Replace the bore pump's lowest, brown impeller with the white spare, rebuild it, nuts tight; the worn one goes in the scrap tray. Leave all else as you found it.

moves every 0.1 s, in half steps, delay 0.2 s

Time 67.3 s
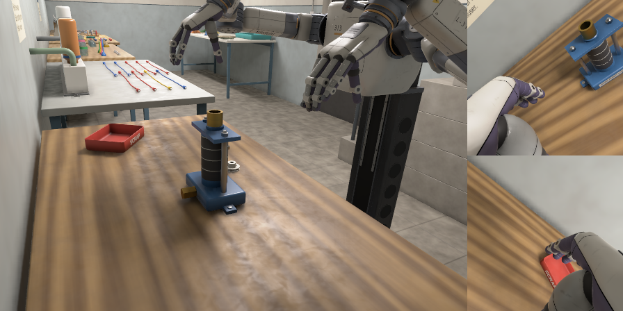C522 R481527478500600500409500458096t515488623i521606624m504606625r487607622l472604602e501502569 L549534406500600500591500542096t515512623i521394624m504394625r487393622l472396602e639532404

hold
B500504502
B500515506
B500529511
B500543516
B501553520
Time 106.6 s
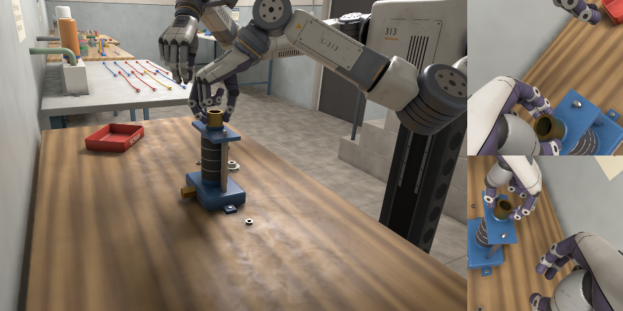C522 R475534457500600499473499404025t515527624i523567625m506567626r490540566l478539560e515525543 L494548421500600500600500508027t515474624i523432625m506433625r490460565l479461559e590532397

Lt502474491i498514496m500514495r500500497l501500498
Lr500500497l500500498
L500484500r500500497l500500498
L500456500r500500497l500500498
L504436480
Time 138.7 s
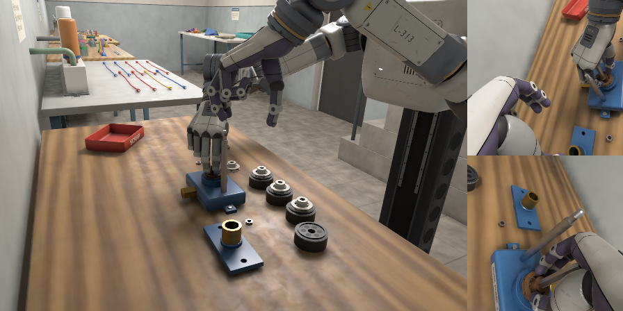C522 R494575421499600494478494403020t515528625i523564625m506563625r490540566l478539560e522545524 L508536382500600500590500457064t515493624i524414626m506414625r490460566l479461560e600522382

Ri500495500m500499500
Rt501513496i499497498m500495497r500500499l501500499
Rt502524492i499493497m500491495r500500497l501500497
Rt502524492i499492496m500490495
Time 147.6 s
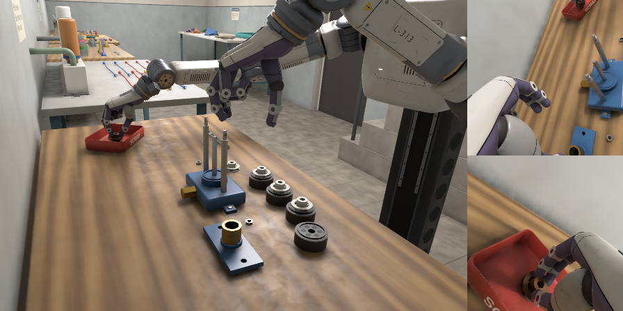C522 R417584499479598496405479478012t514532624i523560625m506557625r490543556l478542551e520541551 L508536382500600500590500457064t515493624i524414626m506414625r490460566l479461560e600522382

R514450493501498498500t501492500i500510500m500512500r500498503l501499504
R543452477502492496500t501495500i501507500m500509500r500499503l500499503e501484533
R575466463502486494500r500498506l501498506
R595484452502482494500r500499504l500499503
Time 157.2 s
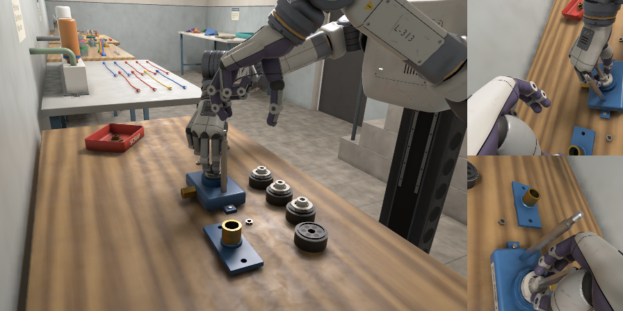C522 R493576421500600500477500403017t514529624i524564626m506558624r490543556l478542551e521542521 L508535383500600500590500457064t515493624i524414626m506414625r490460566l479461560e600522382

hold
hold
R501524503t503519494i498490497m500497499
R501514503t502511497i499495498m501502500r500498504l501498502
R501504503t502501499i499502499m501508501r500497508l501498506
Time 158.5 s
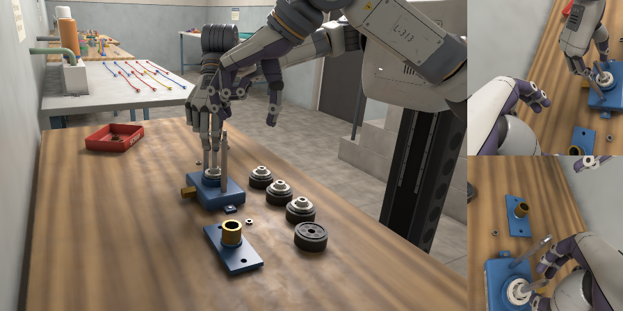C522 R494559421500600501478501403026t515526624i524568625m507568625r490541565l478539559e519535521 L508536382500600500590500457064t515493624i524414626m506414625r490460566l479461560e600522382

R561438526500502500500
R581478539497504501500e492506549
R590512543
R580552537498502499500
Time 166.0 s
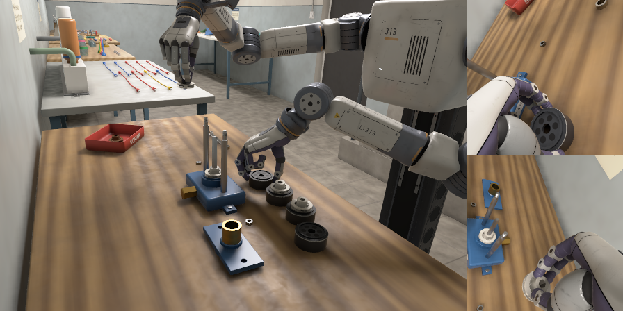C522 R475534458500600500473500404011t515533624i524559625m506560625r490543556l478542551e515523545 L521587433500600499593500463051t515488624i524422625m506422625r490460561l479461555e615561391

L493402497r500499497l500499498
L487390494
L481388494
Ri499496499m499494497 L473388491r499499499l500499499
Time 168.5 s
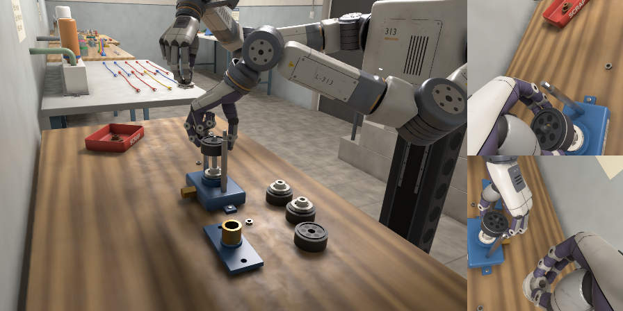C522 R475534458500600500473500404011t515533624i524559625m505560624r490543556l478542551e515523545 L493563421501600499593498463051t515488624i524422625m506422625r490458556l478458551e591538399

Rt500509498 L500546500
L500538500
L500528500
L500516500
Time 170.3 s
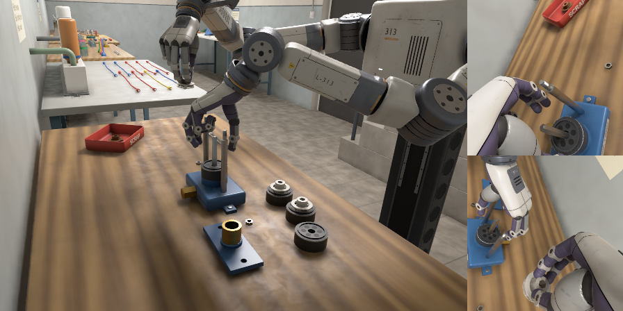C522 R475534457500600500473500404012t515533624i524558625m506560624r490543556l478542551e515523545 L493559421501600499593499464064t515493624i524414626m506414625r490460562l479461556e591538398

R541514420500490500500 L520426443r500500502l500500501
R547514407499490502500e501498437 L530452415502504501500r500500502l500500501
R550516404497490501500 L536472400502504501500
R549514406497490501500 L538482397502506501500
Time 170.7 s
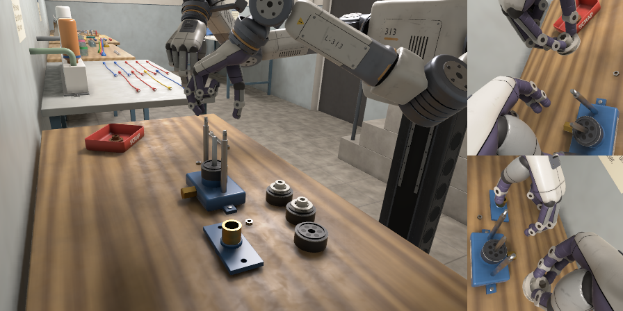C522 R482536444500600499478499402011t515533624i524558625m506560624r490543556l478542551e515524537 L496542415501600499593499463064t515493624i524414626m506414625r490460565l479461559e590528396

R545520411498490499500 L537484398
R535540430500492500500 L534486406500504500500
R526560450499494502500 L530486415500504500500
R513562475 L522490438500504500500
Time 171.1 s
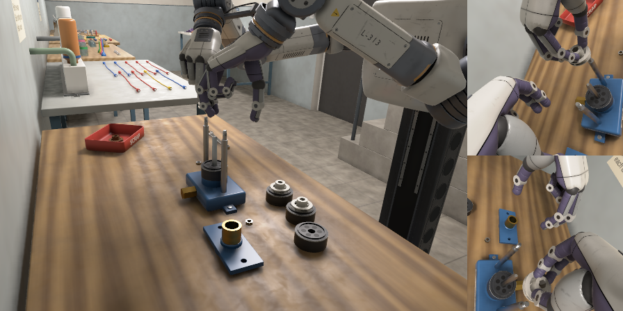C522 R491540426500600498485498401011t515533624i524558625m506560624r490543556l478542551e516525524 L503538394500600500591500459064t515493624i524414626m506414625r490460566l479461560e596526387

R503548493 L515492461
R499526502 L507498483500502500500
hold
hold
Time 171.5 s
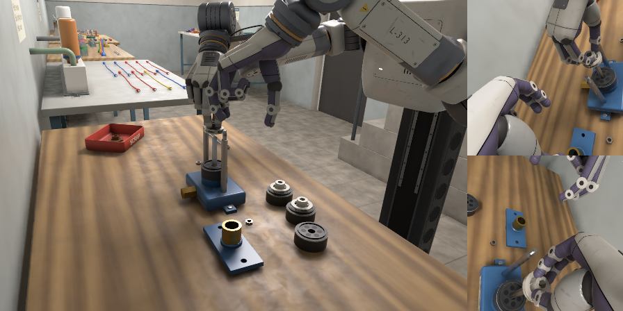C522 R494551421499600498486498401011t515533624i524558625m506560624r490543556l478542551e518530520 L507536383500600500591500457064t515493624i524414626m506414625r490460566l479461560e600523383

hold
hold
hold
R500498500
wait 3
R501502498502508496500
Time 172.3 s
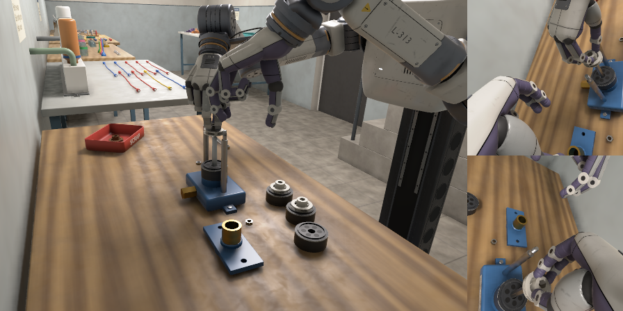C522 R494551422499600498486498401011t515533624i524558625m506560624r490543556l478542551e518531520 L508536383500600500590500457064t515493624i524414626m506414625r490460566l479461560e600523383

R501506498504518495500
R501508498503520497500
R501510498503516499500
R501516498
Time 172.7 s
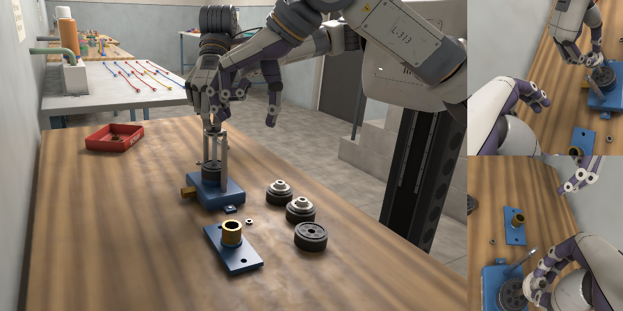C522 R494552421501600499479500402011t515533624i524558625m506560624r490543556l478542551e518531520 L508536383500600500590500457064t515493624i524414626m506414625r490460566l479461560e600523383

R500520500501504498500
R500514500
hold
Rt501512496i499495498m500494498
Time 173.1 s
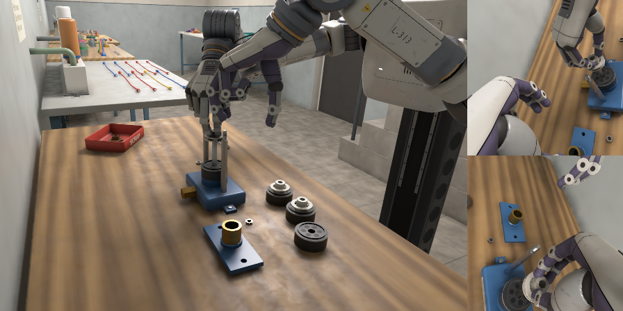C522 R494554421502600500474500404011t515533624i524558625m506560624r490543556l478542551e518532520 L508536383500600500590500457064t515493624i524414626m506414625r490460566l479461560e600523383

Rt501514495i499494498
R500506500t501516495m500493497
R500514500502498501500t501518494i498493498m500492497
R500526500502496501500
R497540501504494502500t502518493i498492497m500491496
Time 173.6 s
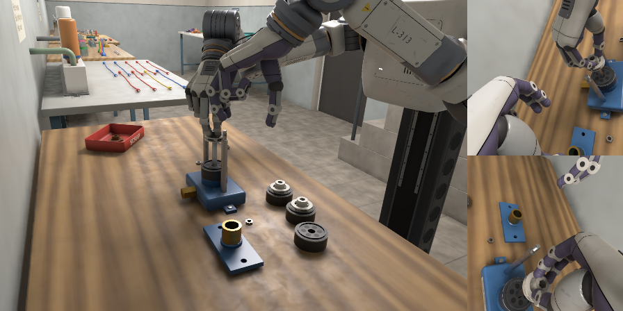C522 R494554421502600500473500404011t515533624i524558625m506560625r490543556l478542551e518532520 L508536383500600500590500457064t515493624i524414626m506414625r490460566l479461560e600523383

R497550501504494502500
R497560501504494500500e504518506
R497568503 Le504496495
R497576503
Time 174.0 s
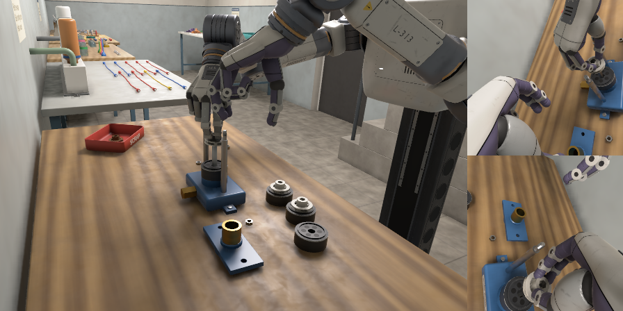C522 R494557421500600500477500403010t515533624i523557625m506559624r490543556l478542551e519533520 L508536383500600500590500457064t515493624i524414626m506414625r490460566l479461560e600523383

R497578501
R497572501
R497568503
R497560503
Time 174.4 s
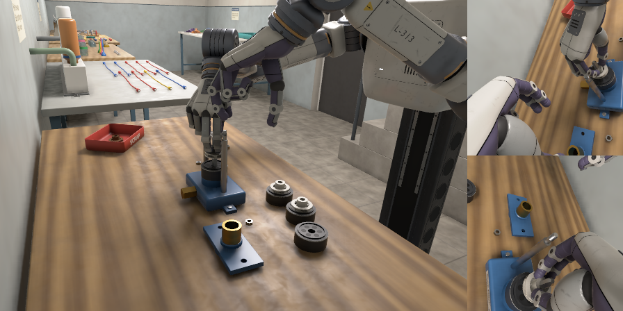C522 R494565421501600500478500402010t515533623i523557624m506559624r490543556l478542551e519536521 L508536383500600500590500457064t515493624i524414626m506414625r490460566l479461560e600523382

hold
hold
hold
R497526501t501515496i499494498m500494498
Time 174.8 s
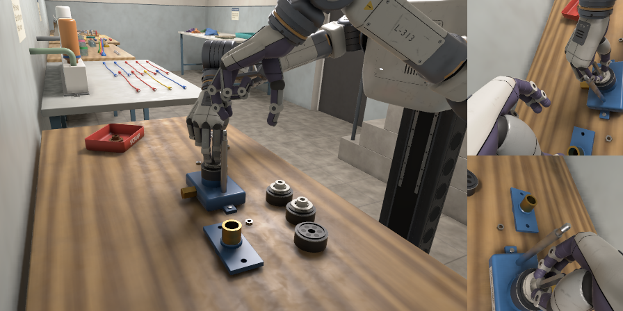C522 R494570421500600500478500402010t515533623i523557624m506559624r490543556l478542551e520539521 L508535383500600500590500457064t515493624i524414626m506414625r490460566l479461560e600523382

R498514504t500505499i500498500m500498500
R498504504t500499500i500501500m500501500
R499494502t500497500i500503500m500503500
R499472502t500496500i500505500m500504500
R499446502
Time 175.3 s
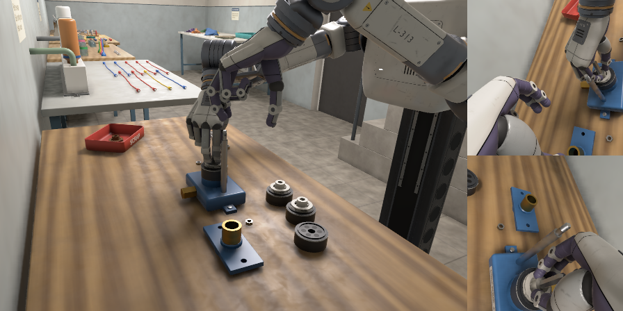C522 R494570421501600501478502402012t515532624i524558625m506560624r490543556l478542551e520538521 L508536383500600500590500457064t515493624i524414626m506414625r490460566l479461560e600523382

R499418502i500504500m500503500r500499501l500500501
R503404499t500499500i500504500m500503500r500498503l500498504
R513396495i500503501r500499503l500499503e490446487
R531408494500500500500t500499501i500502501m500502501r500499506l501498505e492452488
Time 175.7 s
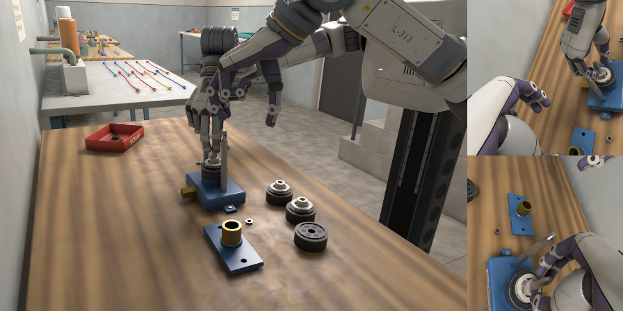C522 R494561422501600502478502402020t515528624i524563625m506564624r490543556l478542551e519534520 L508536383500600500590500457064t515493624i524414626m506414625r490460566l479461560e600522382

R563438490497502501500r500499505l501500503e495474496
R591474487i500501500r500500504l500501503
R602508485497502501500r500500502l500500502
R599528484498502499500r500500502
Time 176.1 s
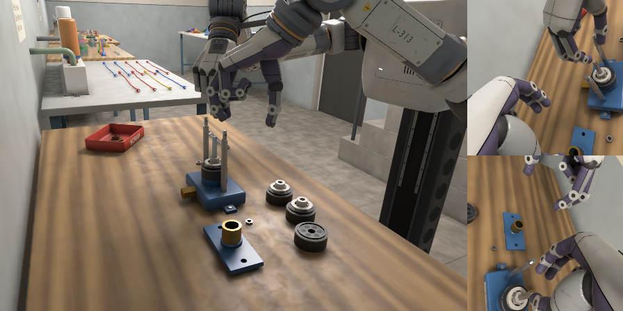C522 R500543420501600501478501403025t515527624i524566626m506567625r490541563l478540557e517526518 L508536383500600500590500457064t515493624i524414626m506414625r490460566l479461560e600522382

R585556484498502499500
R570578489498502499500r500499501l501500501
R554590491l501500501
R542586494
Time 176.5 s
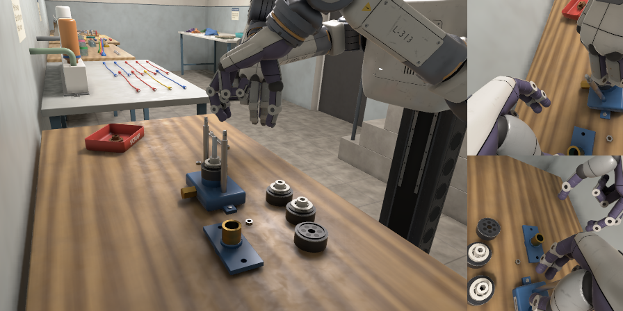C522 R519547417500600499476499403025t515527625i524567625m506567625r490541565l478540558e519531517 L508536383500600500590500457064t515493624i524414626m506414625r490460566l479461560e600522382

R530566496
R520546498
R510524498
R503510499
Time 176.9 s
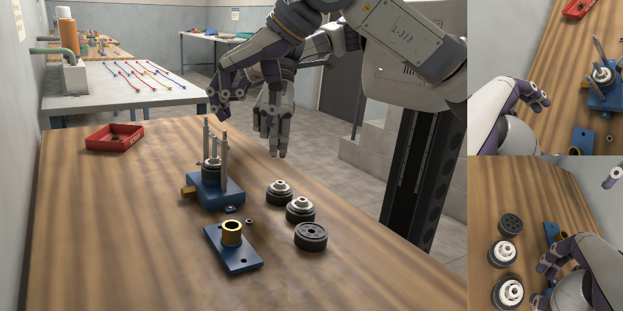C522 R528563416500600499475499403025t515527625i524567625m506567625r490540566l479540559e522540518 L507536383500600500590500457064t515493624i524414626m506414625r490460566l479461560e600522382

hold
hold
hold
R500520500497500501500
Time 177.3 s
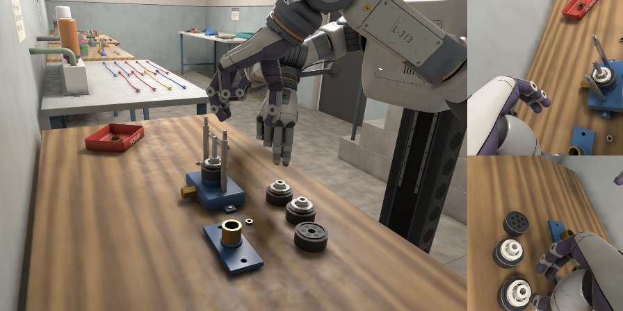C522 R529566416500600499476499403025t515527625i524567625m506567625r490540566l479540559e522542518 L508536383500600500590500457064t515493624i524414626m506414625r490460566l479461560e600522382

R500540500
R499558502
R497558501499500502500
R500554500e507518509
R501540498
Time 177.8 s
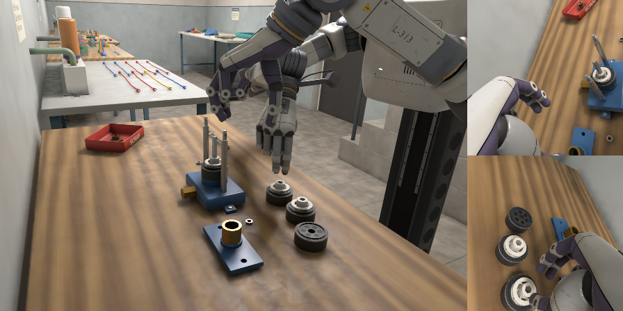C522 R529573416500600498476498403025t515527625i524567625m506567625r490540566l479540559e524546520 L508536383500600500590500457064t515493624i524414626m506414625r490460566l479461560e600522382

R500520500
hold
hold
Rt500499500
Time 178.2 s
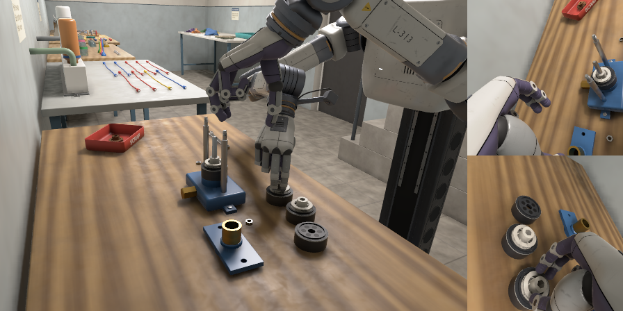C522 R529581416499600498476497403025t515527625i524567625m506567625r490540566l479540559e525549521 L508536383500600500590500457064t515493624i524414626m506414625r490460566l479461560e600522382

hold
Rt500506500i500495500m500495500
hold
Rt500506500i500495500m500495500
Rt500505500i500495500m500495500
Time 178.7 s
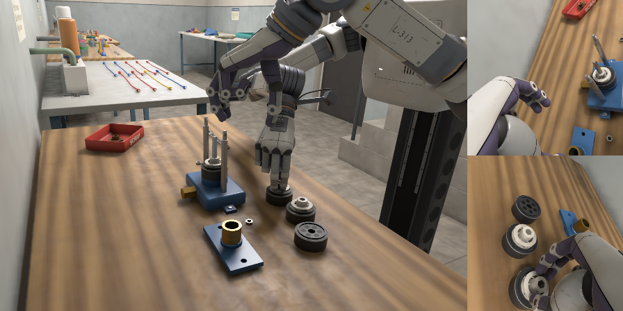C522 R529581416499600498476497403021t515529625i524565626m506565625r490540566l479540559e525549521 L508536383500600500590500457064t515493624i524414626m506414625r490460566l479461560e600522382

R500502500t501507498i499497499m500498499
Rt501513495i499495498m500495497r500500497l500500498
Rt502519493i499493497m500493496
Rt502518494r500500497l501500497
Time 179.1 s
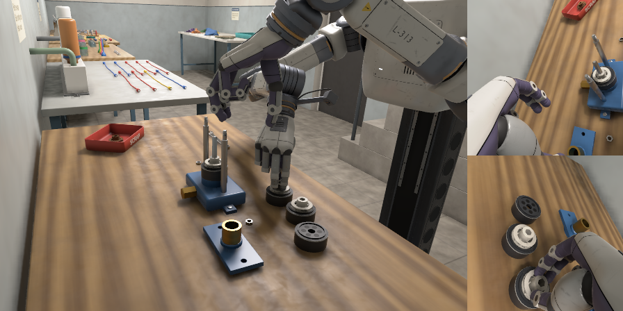C522 R529581416499600497476497403015t515531625i524562626m506562626r490540566l479540559e525549521 L508536383500600500590500457064t515493624i524414626m506414625r490460566l479461560e600522382

Rt502519494i499492498m500492497r500500497
Rl501501498
R498484499r500500497l500500498
R497456501
R487424510r500501497l500500498 L504508506
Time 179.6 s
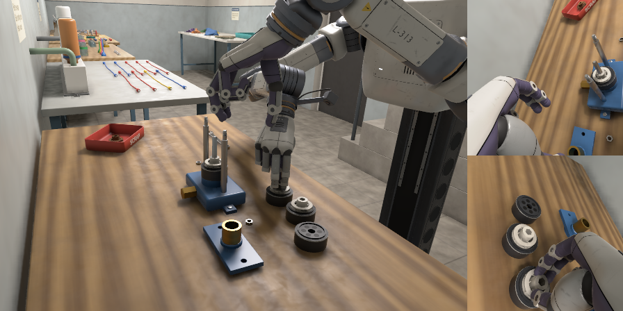C522 R529581416499600498476497403015t515532625i524561625m506561625r490540561l479540556e525549521 L508536383500600500590500457064t515493624i524414626m506414625r490460566l479461560e600522382

R473406523 L514522519500498500500
R460396533r500501498l500501498 L525542537
R453396538 L536564557500496500500
R449398541503502499500 L546580570500496500500
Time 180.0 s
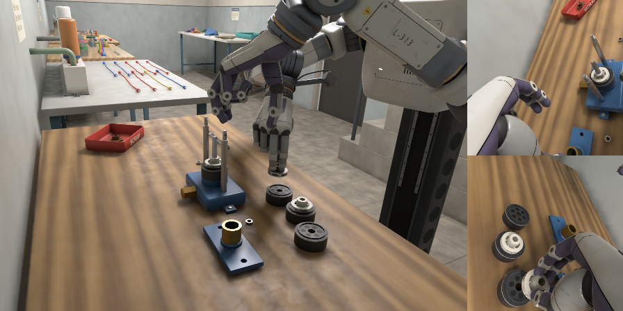C522 R526569418499600497476497403014t515532625i524561625m506561625r490541558l479540553e522543522 L509538384500600500590500457064t515493624i524414626m506414625r490460566l479461560e601525382

R444402543r500501499l500501499 L551586574500496500500
R437414549 L551584574500496500500
R424434559 L548582575501496498500
R412456567500502500500r499501499e488468554 L545580572503496499500
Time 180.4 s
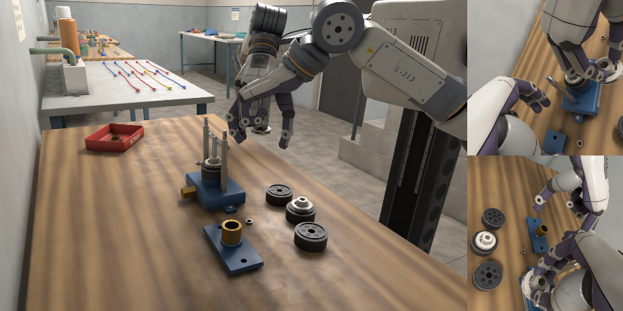C522 R517548426499600498475498403014t515532625i524561625m506561625r490541557l478541552e517533526 L517552397500600500592500460064t515493624i524414626m506414625r490460566l479461560e611540379

R406472573 L541574566503496499500
R407484573501502498500 L532556551500496500500
R405486574503502499500 L523538534
R408486571 L512522518
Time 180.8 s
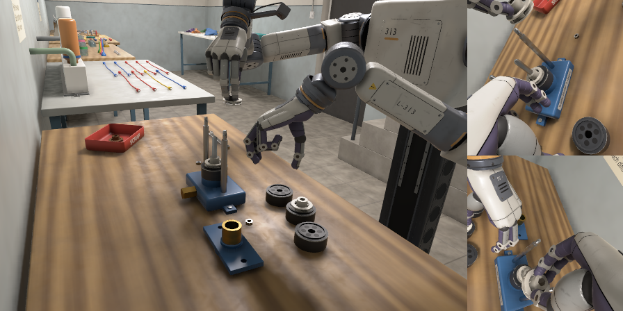C522 R500538438499600498474498403014t515532625i524561625m506561625r490542556l478542551e515526536 L526568411500600500593500463064t515493624i524414626m506414625r490460566l479461560e620553381

R414488568502502501500
R431490555
R450492540 L500500500
R472496520
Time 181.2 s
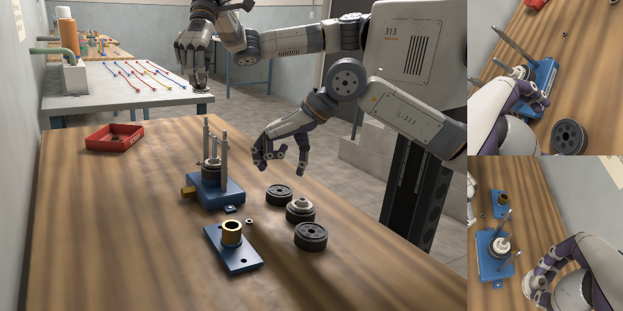C522 R483535452500600499473499404014t515532625i524561625m506561625r490542556l478542551e515524544 L529573416500600500593500464064t515493624i524414626m506414625r490460566l479461560e622557382

hold
R497500501
hold
hold
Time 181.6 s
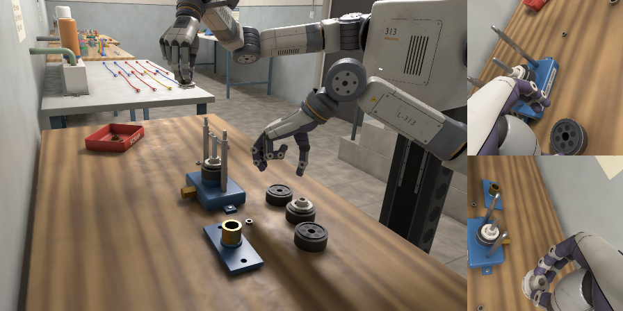C522 R475534458500600500473499404014t515532625i524561625m506561625r490542556l478542551e515523545 L529573416500600500593500464064t515493624i524414626m506414625r490460566l479461560e622557382

L500518500
L501538498
L502556496
L500558496
L501552498
